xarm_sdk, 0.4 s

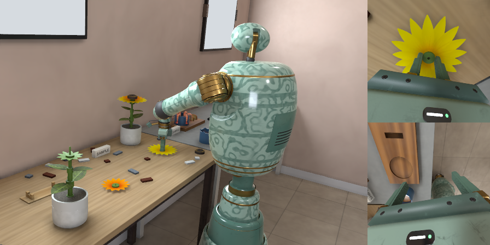R 405 -537 986, 0 0 -100, -87 -49 0, 110. L 521 32 820, 0 0 -100, 64 -77 0, 31. Base. Camera -810 1314 1508, 65 -71 -28, -71 -70 9
right.set_servo_cartesian([404.7, -536.8, 985.5, 179.9, -0.1, -60.6])
right.set_gripper_position(850)
left.set_servo_cartesian([521.3, 31.6, 820.0, -179.8, 0.0, 40.1])
left.set_gripper_position(237)
base.move(0.0, 0.0, 0.0)

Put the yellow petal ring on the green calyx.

right.set_servo_cartesian([404.7, -536.6, 985.7, 179.9, -0.1, -60.6])
left.set_servo_cartesian([513.4, 52.1, 905.0, -180.1, -0.2, 42.6])
left.set_gripper_position(192)
base.move(0.0, -0.1, 0.0)
